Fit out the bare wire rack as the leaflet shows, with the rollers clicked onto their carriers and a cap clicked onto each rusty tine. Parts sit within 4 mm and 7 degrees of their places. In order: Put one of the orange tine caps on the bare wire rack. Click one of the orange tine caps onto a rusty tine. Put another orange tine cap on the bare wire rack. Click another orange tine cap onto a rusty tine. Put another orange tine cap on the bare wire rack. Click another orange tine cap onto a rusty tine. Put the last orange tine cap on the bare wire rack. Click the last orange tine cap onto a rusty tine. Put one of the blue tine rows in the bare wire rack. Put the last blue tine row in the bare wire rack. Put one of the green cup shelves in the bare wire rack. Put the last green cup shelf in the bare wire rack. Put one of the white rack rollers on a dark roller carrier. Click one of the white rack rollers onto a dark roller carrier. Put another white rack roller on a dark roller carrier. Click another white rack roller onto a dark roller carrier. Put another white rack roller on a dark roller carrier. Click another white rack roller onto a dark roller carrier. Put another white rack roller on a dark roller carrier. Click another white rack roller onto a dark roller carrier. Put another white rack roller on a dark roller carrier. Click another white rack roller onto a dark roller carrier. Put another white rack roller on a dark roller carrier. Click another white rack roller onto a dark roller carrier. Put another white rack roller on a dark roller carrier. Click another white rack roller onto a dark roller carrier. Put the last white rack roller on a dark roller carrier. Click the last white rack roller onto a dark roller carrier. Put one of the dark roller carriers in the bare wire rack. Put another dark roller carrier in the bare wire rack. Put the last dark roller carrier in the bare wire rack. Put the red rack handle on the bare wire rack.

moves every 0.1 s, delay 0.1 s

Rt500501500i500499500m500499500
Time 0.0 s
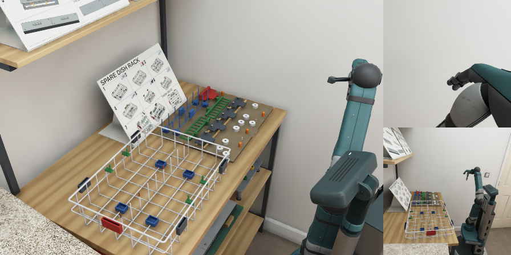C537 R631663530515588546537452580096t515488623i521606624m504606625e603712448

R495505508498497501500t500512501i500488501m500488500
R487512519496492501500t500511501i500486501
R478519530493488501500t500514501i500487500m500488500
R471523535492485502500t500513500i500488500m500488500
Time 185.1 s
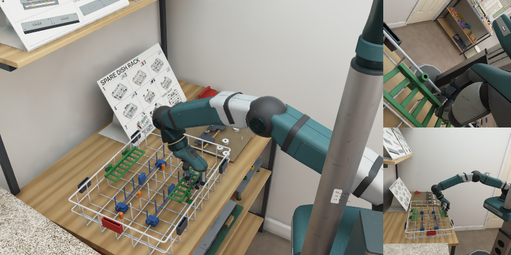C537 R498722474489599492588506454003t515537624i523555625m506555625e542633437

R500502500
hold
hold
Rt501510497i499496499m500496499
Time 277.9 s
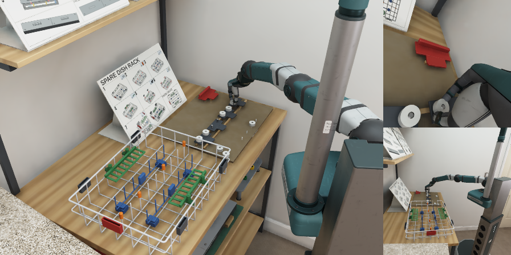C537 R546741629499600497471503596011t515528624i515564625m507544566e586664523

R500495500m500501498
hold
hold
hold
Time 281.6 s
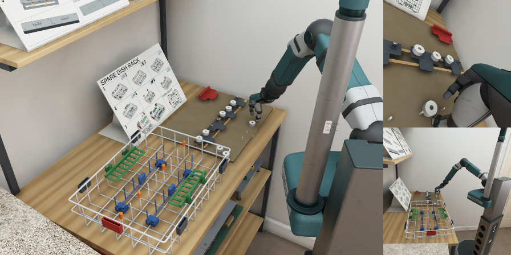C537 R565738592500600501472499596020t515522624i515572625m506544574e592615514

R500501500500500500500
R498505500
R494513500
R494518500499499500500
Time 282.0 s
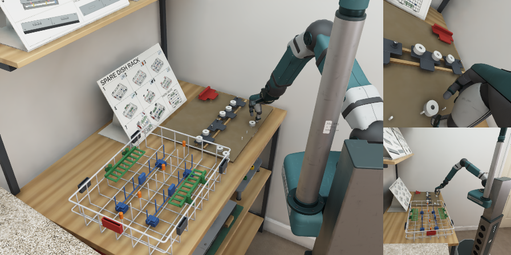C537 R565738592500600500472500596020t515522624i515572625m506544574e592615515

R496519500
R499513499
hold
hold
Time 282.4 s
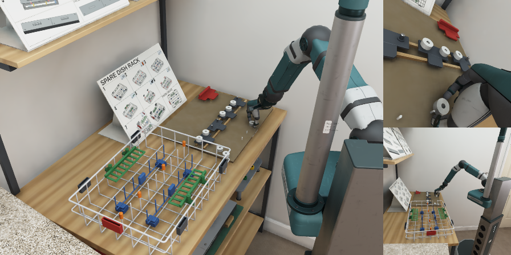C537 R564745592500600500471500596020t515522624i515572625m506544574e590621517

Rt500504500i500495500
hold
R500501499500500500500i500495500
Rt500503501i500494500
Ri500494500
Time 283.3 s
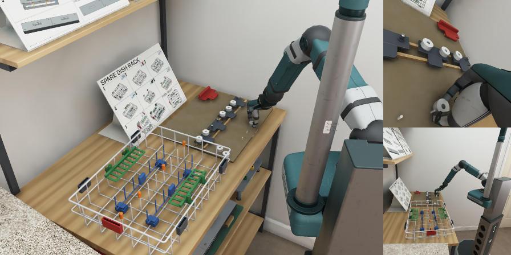C537 R564745592500600500471500596012t515527625i515566626m506544574e590621517

Rt501514496i502486496
Ri502486496m500500497
Rm500500497
Rm500500497
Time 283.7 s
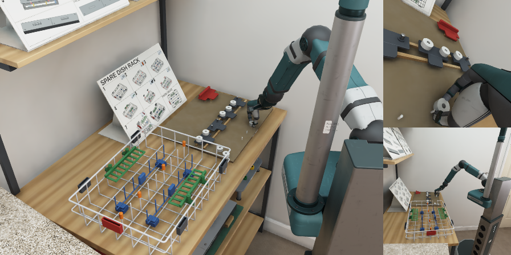C537 R564745592500600500471500596010t516529624i515565625m506544571e590621517

Rt500512497m500500497
hold
R500497500m500500497
R498486500
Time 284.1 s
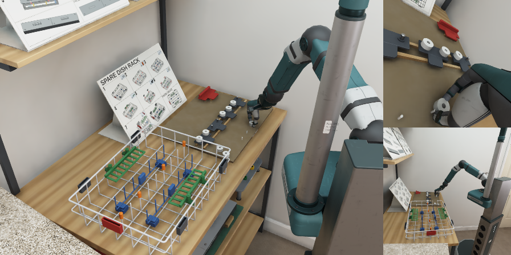C537 R564745592500600500471500596010t515529624i515565625m506544567e590621517

R491477502500499500500m500500497
R474478503500496500500
R457484505500493500500m500501498
R447489504500491500500
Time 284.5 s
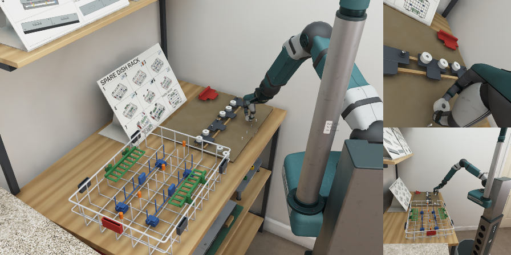C537 R557738593500600500467500594010t515529624i515565625m506544564e589617514

R444490502500491500500
R444490500500491500500
R448493499500492500500
R462505498500495501500
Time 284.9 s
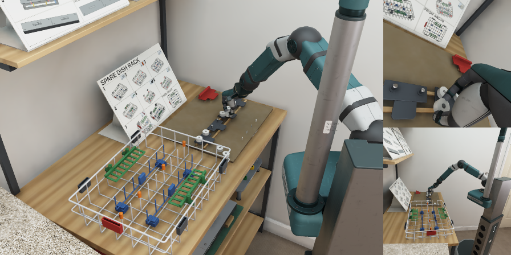C537 R534734594501600500455500590011t515529624i515565625m506545563e580620512

R477513498501497501500
R490512498
hold
hold
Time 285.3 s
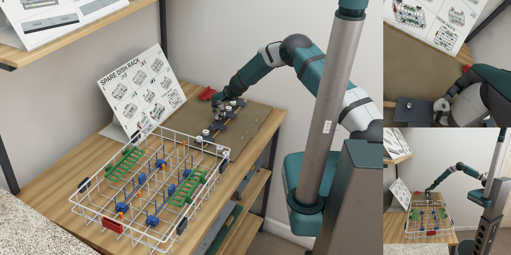C537 R526737593500600500452500588011t515529624i515565625m506545563e575625512

hold
R500500500499501500500
R499501501
hold
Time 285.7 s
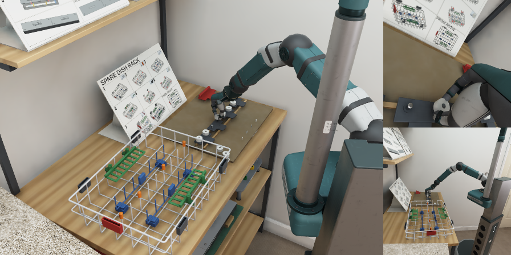C537 R526737593500600500452500588011t515529624i515565625m506545563e575625512

hold
hold
R501500500500501500500
hold
R501500501
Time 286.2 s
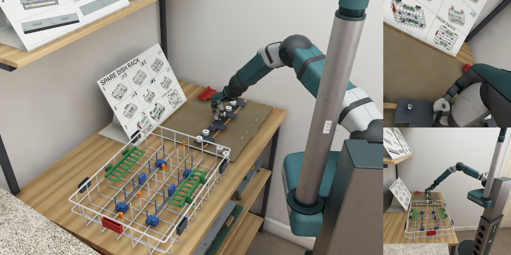C537 R526738593499600499453501588011t515529624i515565625m506545563e574626513

hold
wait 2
R501501500
R501503500
R500504500500500500500
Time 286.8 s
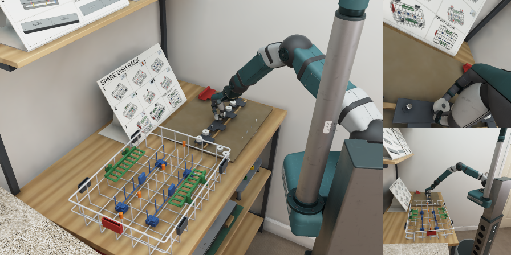C537 R526738594500600499453501588011t515529624i515565625m506545563e575626513

R500505500
R500505499
R501504499
R500502500
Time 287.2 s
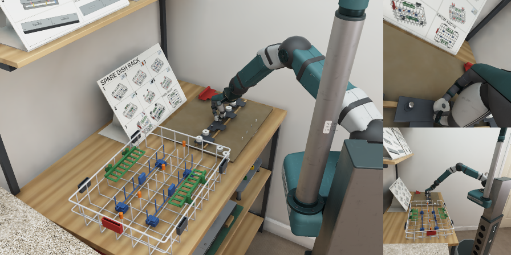C537 R526740594500600499453501588011t515529624i515565625m506545563e574627513

hold
hold
hold
R500501500t500506499i501493499
R500503500t500499500i500499500
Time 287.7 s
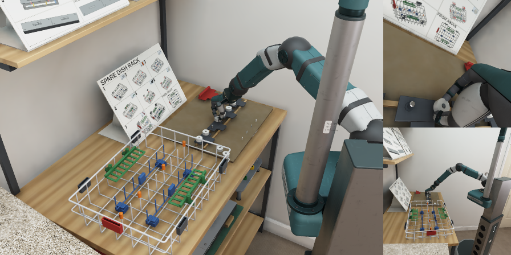C537 R526740594500600499453501588011t515529624i515565625m506545563e574628513

R500501500t500498500i500502500
R501497500t500497500i500504500
R501493499503500502500t500498500
R501491498505500503500m500500501
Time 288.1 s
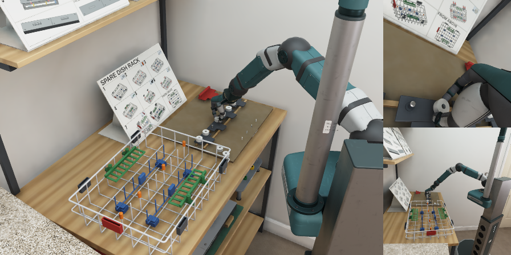C537 R526741594500600499453501588015t515526624i515567626m506545563e574628513

R500493499t500499500m500499505
Rt500499500m500500506
R500500500t500499500m500499504
Rm500500502
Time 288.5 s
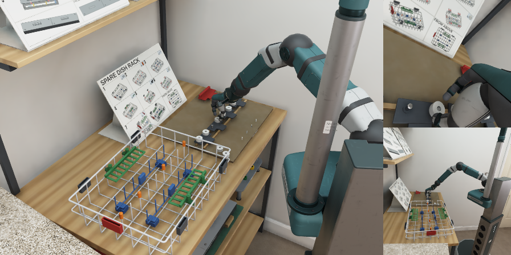C537 R526738594497600504453495588017t515525624i515569626m506544567e575625512

Rt500506500i500492499m500499506
Rt500511500i501487500
Rt500511500
Rt500508498i501492497m500501500
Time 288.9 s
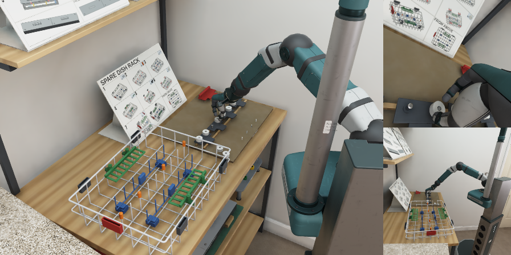C537 R526738593497600504453495588008t515529624i515563626m507543573e575625512

Rt500502500i500498499m500501500
Rt501507498i502490497m500500499
Rt502518493i504480492m500500497
Rt500500501i500502501m500500501
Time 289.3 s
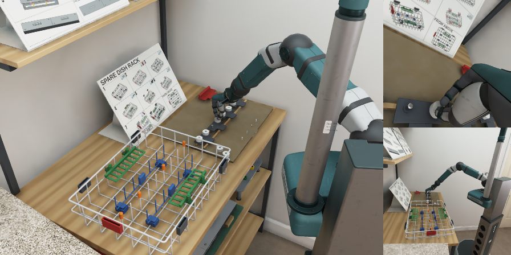C537 R526738593497600504453495588000t515537623i516554624m506544574e575625512

Rt500499500i500503501m500500499
Rt500495501i499507502m500500502
Rt500498501i499504501
hold
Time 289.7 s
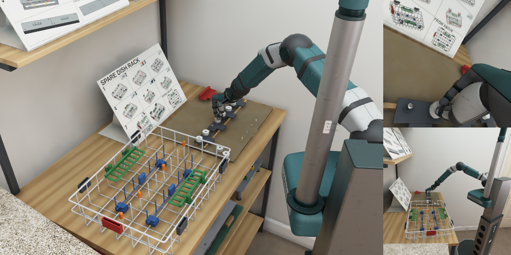C537 R526738593497600504453495588000t515538623i517554624m507544573e575625512

hold
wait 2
R500501500
R500502500
R500504500
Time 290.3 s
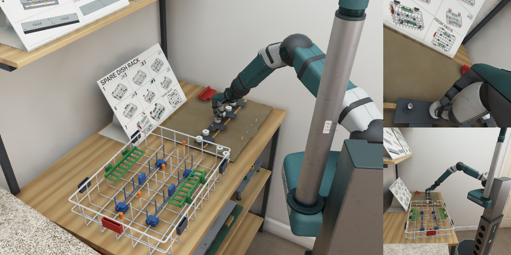C537 R526738593497600504453495588000t515537624i516557625m507544574e575625512

R500505500
R501507500
R501510500
R501512499i500501501
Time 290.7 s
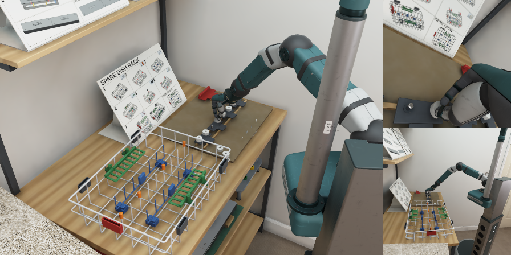C537 R526739594497600504453495588000t515536625i516556625m507544574e575626513

R501514499
Rt500501500
hold
R501509499
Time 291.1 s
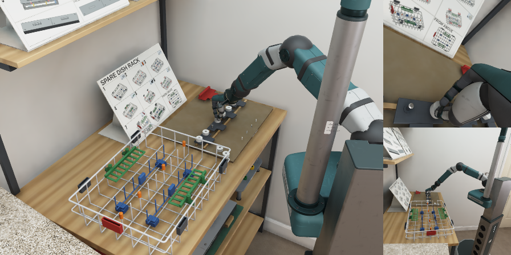C537 R526739594496600505453494588000t515536625i516555625m507544574e574627513

R501505499t500502500i500503501
R501501500
R501498500t499502499
R500498500i499502500
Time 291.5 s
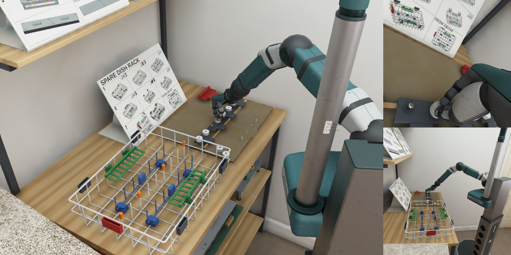C537 R526739593497600504453495588000t515537625i516556626m507544574e575626513

R500498500t500500499
Rt500499500i500499499
Ri500499500
Rt500492501i499506500
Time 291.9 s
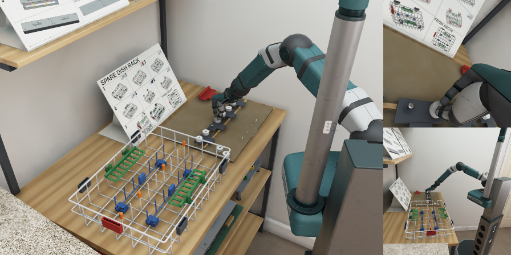C537 R526738593497600504453495588000t515538624i516557625m507544574e575625512

R500500501498500499500t500485501i499514500
R500500502496500498500
R500500502497500498500
hold
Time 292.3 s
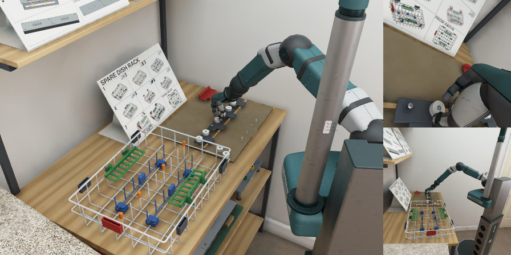C537 R526738594499600500453499588017t515524625i515570625m507544574e575626513

hold
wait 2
R500501500
R500502500
R500503500
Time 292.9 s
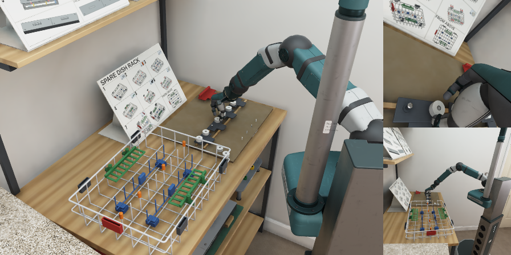C537 R526738594499600500453500588020t515523625i515571625m507544574e575626513

R500505500
R500506500
R500506500
R500505500
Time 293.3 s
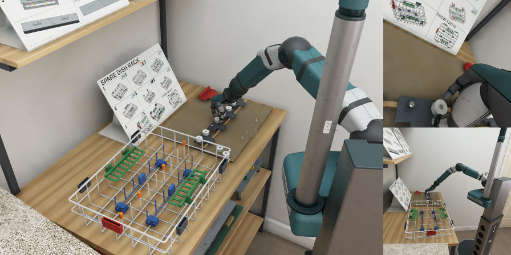C537 R526740594499600500453500588020t515523625i515571625m507544574e574628513

hold
hold
hold
Rt500507500i500495500
hold
